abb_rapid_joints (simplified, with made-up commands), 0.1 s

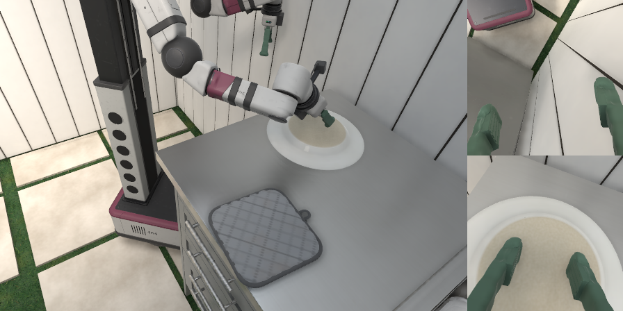R joints 27 25 54 -114 63 -70, 565 -204 67, 45 54 -71, 77 -64 0, 50. L joints 10 -10 105 -11 -115 0, 373 212 37, 0 0 -100, 0 100 0, 100. Torso joints 916. Camera 450 -926 568, -10 71 -70, 98 20 7
T_ROB_R: MoveAbsJ [27.2,25.1,54.0,-113.7,62.6,-70.1], v10, fine, tool0;
T_ROB_R: g_MoveTo 50.4;
T_ROB_L: MoveAbsJ [10.3,-9.9,105.3,-10.6,-114.6,0.2], v10, fine, tool0;
T_ROB_L: g_MoveTo 100.0;
Set_torso [916.3];

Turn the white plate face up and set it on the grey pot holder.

T_ROB_R: MoveAbsJ [27.1,24.5,52.6,-113.9,60.4,-70.6], v80, fine, tool0;
